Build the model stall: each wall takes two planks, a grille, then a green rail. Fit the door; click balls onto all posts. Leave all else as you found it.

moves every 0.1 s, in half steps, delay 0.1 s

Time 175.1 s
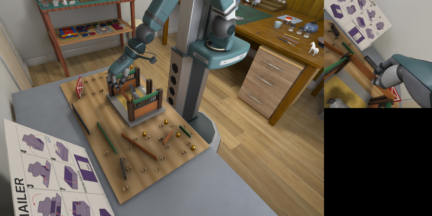C544 R458629409486599501422490438000t514539624i525554626m505555625e538516461

hold
hold
R501512501
R501524501
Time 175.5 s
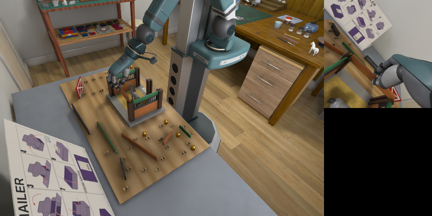C544 R459629409486599501422490438000t514539624i524554626m505555625e538516461

R501536501
R501544501
R500554500
R500562500
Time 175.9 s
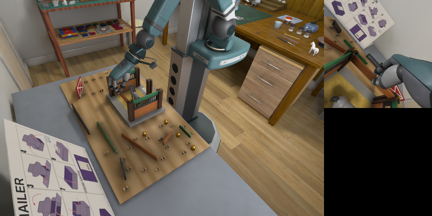C544 R459637409486599501422490438000t514540624i524555626m505555625e533520458

R501564501
R503558500
R503546500
R501534501
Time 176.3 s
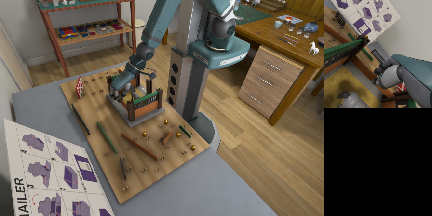C544 R459650409486599501422490438000t514540624i524555626m505555625e526526454

R501522501
R501512501t502516494i497490496m501492496
Rt501505499i499496499m500497499
R500502500t500499500i500501500m500501500
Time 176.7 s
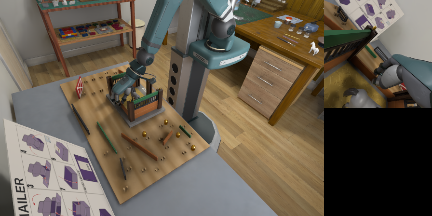C544 R459653409486599501422490438000t514540624i524555626m506555625e525528453

Rt500497500i501503500m499503500
Rt500495500i500505500m499505500
Rt500494499i500506499m500506499
Ri500504500m501503500
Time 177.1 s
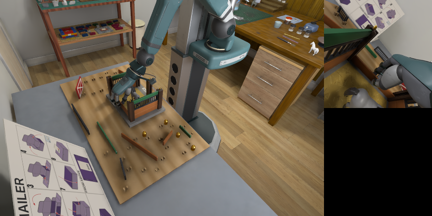C544 R459654409486599501422490438007t514537625i524558626m505558626e524529453

Rt501498500i500501500
hold
hold
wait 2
R500474500
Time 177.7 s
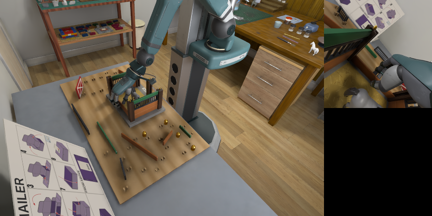C544 R459654409486599501422490438014t515533624i524561626m506561626e524529453

R501448499
R504426499
R504418496500498500500
R507416484501496499500
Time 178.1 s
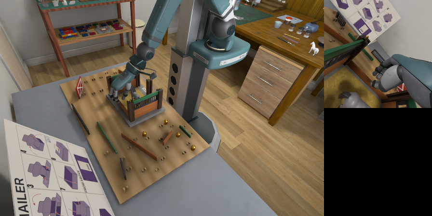C544 R459645409486599501422489438013t515533624i524561626m506561626e529523456

R515418470503492497500
R526428447504488496500
R535440428504484496500
R543462408506480494500
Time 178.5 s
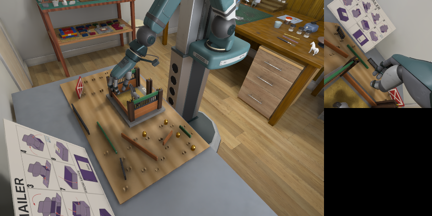C544 R463626401487599502426492433013t515533624i524561626m506561626e541515459

R550482395507478493500
R554494388508476491500
R555500386507478493500
R555512389507478493500
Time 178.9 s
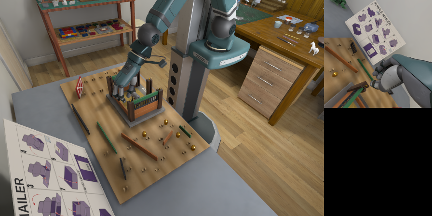C544 R471623383492600505437499423013t515533624i524561626m506561626e542517453

R554528393507480493500
R546546410506484494500
R535564433503488497500
R524576459501492499500
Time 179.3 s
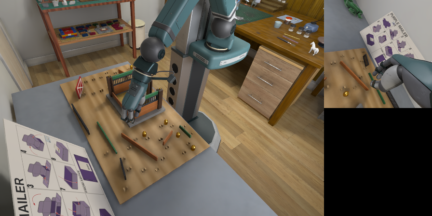C544 R481628362495599510448506415013t515533624i524561626m506561626e541525441

R515582476501496499500
R507572487
R503556497
R501530501
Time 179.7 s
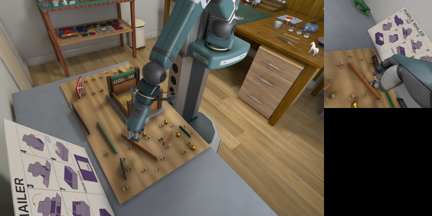C544 R484644356496599511452508413013t515533624i524561626m506561626e537534432

R501512501
hold
hold
R499514499
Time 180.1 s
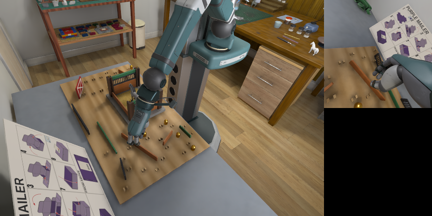C544 R484648356496599511452508413013t515533624i524561626m506561626e536536431

R499532499
R499540499
R500536500
R500530500
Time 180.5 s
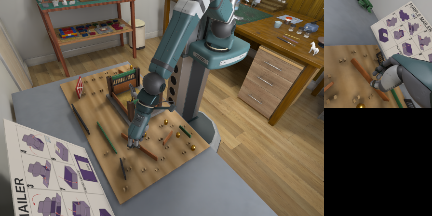C544 R484653356496599511452508413013t515533624i524561626m506561626e535539429

R500524500
R500514500
hold
R500500500
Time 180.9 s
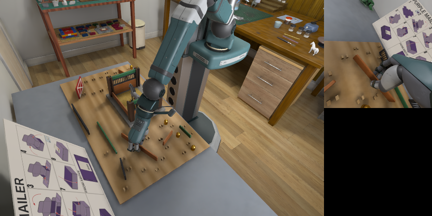C544 R484658356496599511452508413013t515533624i524561626m506561626e534542428

Rt500505500i500494500m500494500
hold
Rt500505500i500494500m500494500
Rt500505500i500493500m500494500
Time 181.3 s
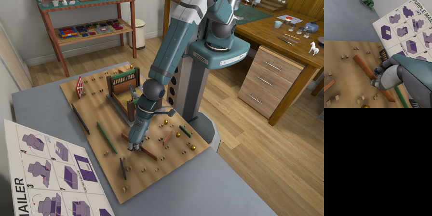C544 R484658356496599511452508413005t515536625i524556626m506555626e534542428

Rt500503499i499497499m500498499
Rt501509496i498495497m500497497
Rt501514494i498493496m499495496
Rt502515494
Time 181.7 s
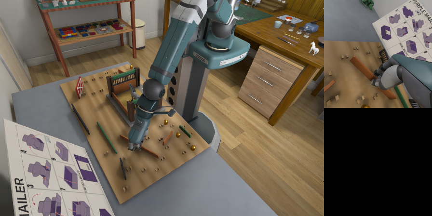C544 R484658356496599511452508413002t515538624i524554626m506554625e534542428

Rt502515495i499493497m499493497
Rt502514496
hold
Ri498492497
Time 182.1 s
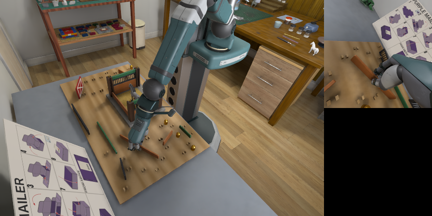C544 R484658356496599511452508413001t515538624i524554626m506554625e534542428

hold
R500486500t502518493i497489496m500491496
R500460500t503519492m500490495
R500434500t503520492
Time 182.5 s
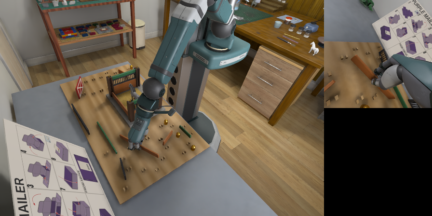C544 R484655356496599511452507413000t515539624i524554626m507554625e535539429

R501418501i497489495
R500410503
R497408506500502500500
R493410516500504500500
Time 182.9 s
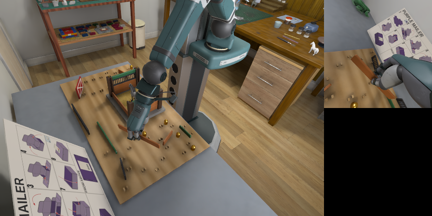C544 R484639356496599511452507413000t515539624i524554626m507554625e538532433

R488416530499506501500
R475426551496510501500
R463438575496516501500
R453458597494520503500
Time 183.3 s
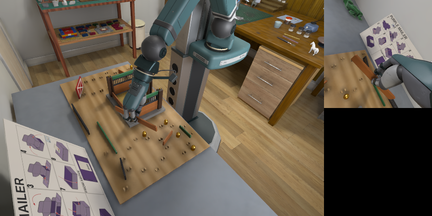C544 R479621366496600508445504417000t515539624i523554625m507554625e543521446

R447480608494522503500
R443494615496524504500
R442500617496526504500
R443500615494526506500
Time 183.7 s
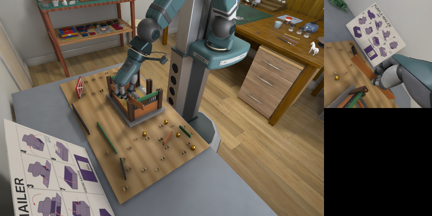C544 R470619386494600505433500426000t515539624i523554625m507554625e543516454

R445500611494526506500
R454508590496522504500
R469522560499514501500
R483524531
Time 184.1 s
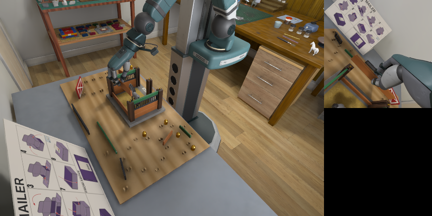C544 R461620406492600502422495438000t515539624i523554625m507554625e543513463

R492516514501502501500
hold
hold
hold
R499510499501498501500
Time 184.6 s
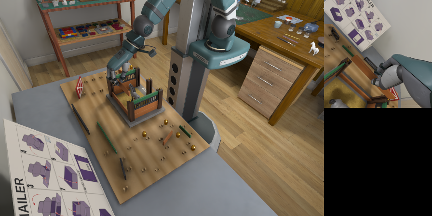C544 R459622408491600503421495439000t515539624i523554625m507554625e541514463

R497522497503496503500
R497522497
R500514500
R501508501
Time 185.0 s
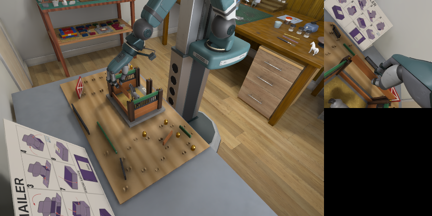C544 R459626408490599504422495438000t515539624i523554626m507554625e539515462

R500508500
R497508503
R499508507
R497504503
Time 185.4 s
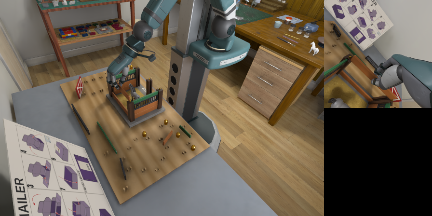C544 R459627408490599504422494438000t515539624i523554625m507554625e538516461

R496502499
R499506499
R501508499
hold
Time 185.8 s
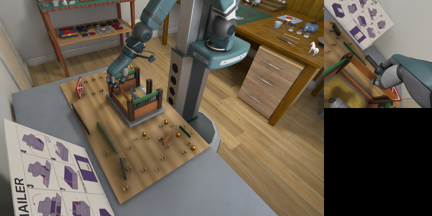C544 R458628409490599504422495438000t516539624i523554625m507554625e538516461

R501502499
hold
hold
hold
R501488499
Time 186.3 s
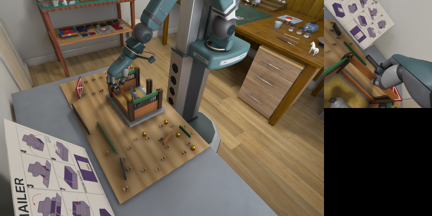C544 R458629409490599504422495438000t516539624i523554625m507554625e537516461

R501474499
R501466499i498490496m498491496
R501470499
R500482500
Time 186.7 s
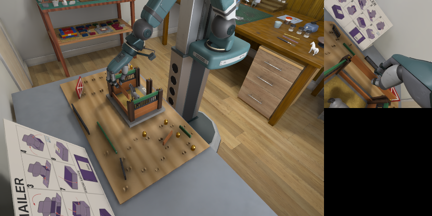C544 R459624408490599504422494438000t516539624i523554625m507554625e540514463

hold
hold
hold
R501512499500498503500
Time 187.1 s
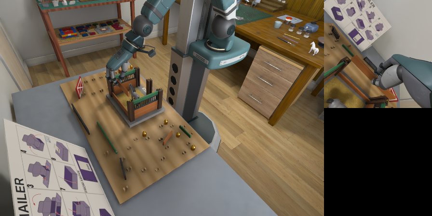C544 R458622409490599504422494438000t515539624i524554625m506554625e541514463

R500522497501496504500
R500522497
R501516499
R501512501
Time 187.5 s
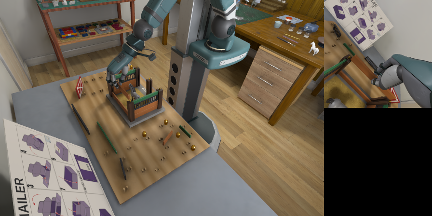C544 R458626408488599504423493436000t515539624i524554625m506554625e539515462

R500512500
R503510497
R507508496
R504504493499500499500
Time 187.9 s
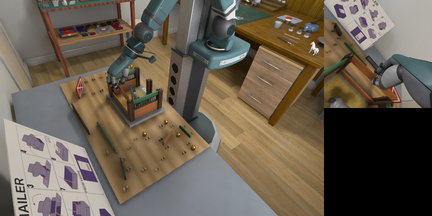C544 R459628408488599504423493436000t515539624i524554626m506554625e538516461

R499504493
R497508497500500500500
R501510501
hold
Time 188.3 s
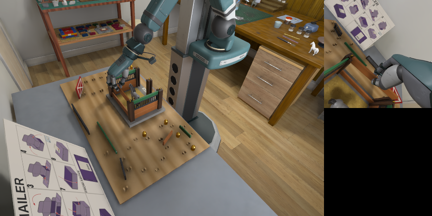C544 R459629408488599504423493436000t515539624i524554626m506554625e537517460

hold
hold
R501486499
R501472499
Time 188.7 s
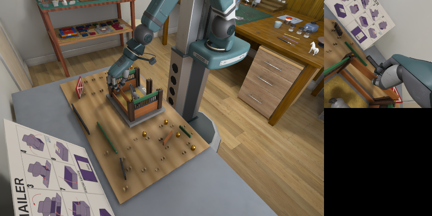C544 R459629408488599504423493436000t515539624i524554626m506554625e538516461

R501464499
R500466500
R500478500
hold
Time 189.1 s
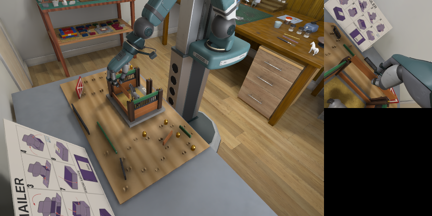C544 R459623408488599504423493436000t515539624i524554626m506554625e540514462

hold
hold
R499510501
R499520504497502500500
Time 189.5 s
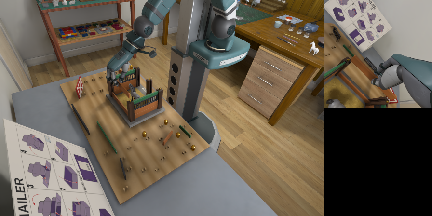C544 R459623408488599504423493436000t515539624i524554626m506554625e541514463

R499522504
R499514501
R500510500500500500500
R500508500
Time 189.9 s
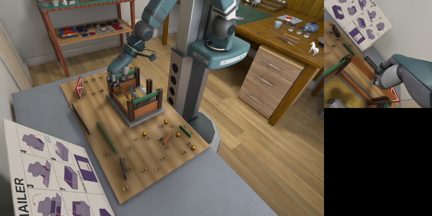C544 R459627408488599503422493437000t515539624i524554626m506554625e539515462

R504508499
R508506497499500499500
R504504493
R496504493
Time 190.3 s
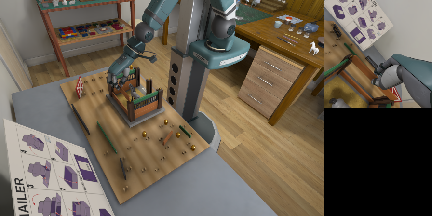C544 R459628408489599503422493438000t515539624i524554626m506554625e538516461

R497506497
R499506501
R499506501
hold
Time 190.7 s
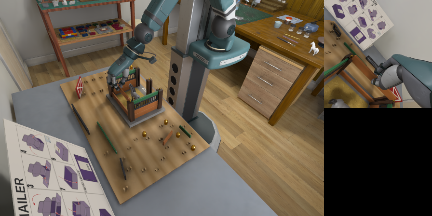C544 R459629408489599503422493438000t515539624i524554625m506554625e538516461

R500500500
hold
R500502500500500500500
R500512500
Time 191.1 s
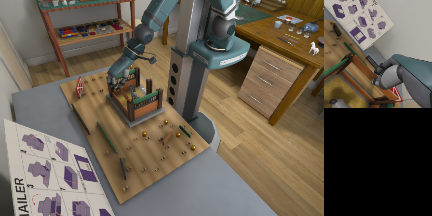C544 R459629408489599503422493438000t515539624i524554625m506554625e538516461

R499526501
R499538501
R500546500
R500552500
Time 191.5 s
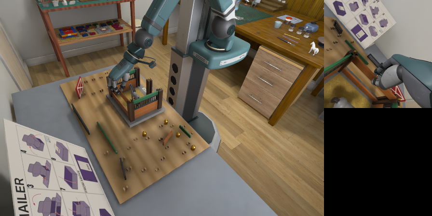C544 R459635408489599503422493438000t515539624i524554625m506554625e535518459

R500554500
R500544500
R500532500
R500520500
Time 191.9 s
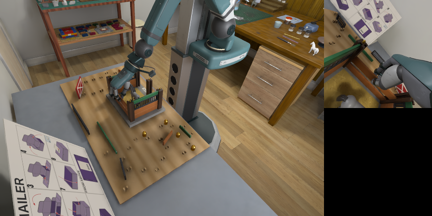C544 R459646408489599503422493438000t515539624i524554625m506554625e529524455

R500514500t501515494i499493497m500494497
Rt500505498i500497499m500498499
Rt500499500i500501500m500501500
Rt500497500i500503500m500503500
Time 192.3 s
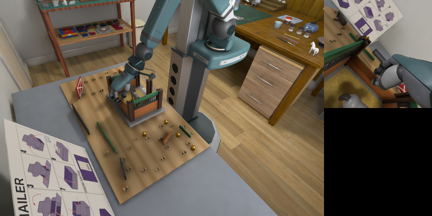C544 R459647408488599503422493438002t515538624i524555626m506554625e528525455

Rt500495500i499505500m500505500
Rt500495500i500506500m500507500
Rm500504500
Rt500499500i500502500
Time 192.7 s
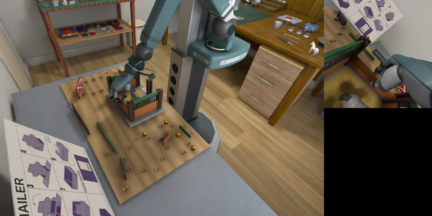C544 R459648408489599503422493438012t515533624i524560626m506560625e528525455

hold
hold
R500476500
R493452496
R467448482504500496500
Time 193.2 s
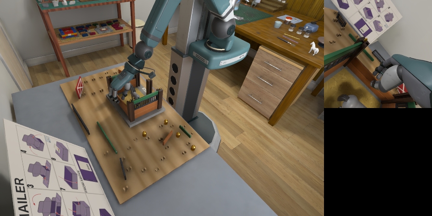C544 R459644408488599503422493438014t515532624i524561626m506561625e529524455

R436462465507500490500
R408480451510500487500
R395492444511500486500
R391498443510502484500
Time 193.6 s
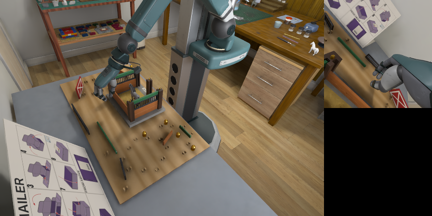C544 R442638399497600509422504437014t515533624i524561626m506561625e523530452

R392502444508502486500
R402508449508500489500
R415514456507500490500
R442526468504500493500
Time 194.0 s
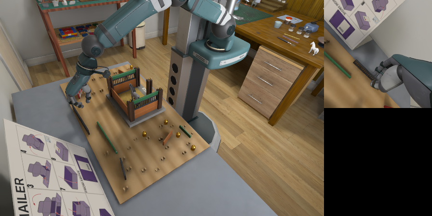C544 R424639390507599515423515438014t515533624i524561626m506561625e512547446

R470538485
R491532494
R499514499499500501500
hold
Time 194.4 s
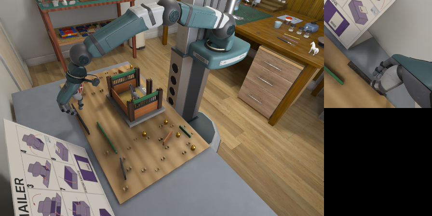C544 R418645387509598517423518439014t515533624i524561626m506561625e506564443

hold
R499518501
R499536501
R500546500
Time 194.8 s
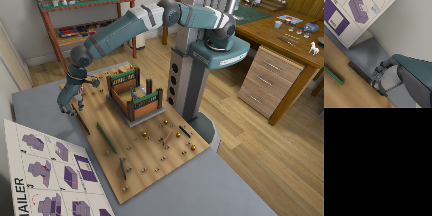C544 R418648387509598517423518439014t515533624i524561626m506561625e506565443

R500542500
R500536500
R500530500
R500516500
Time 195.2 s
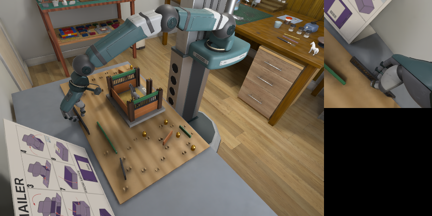C544 R418656387509598517423518439014t515533624i524561626m506561625e505570442

R500506500
hold
Rt500505500i500494500m500495500
hold
Ri500494500m500495500
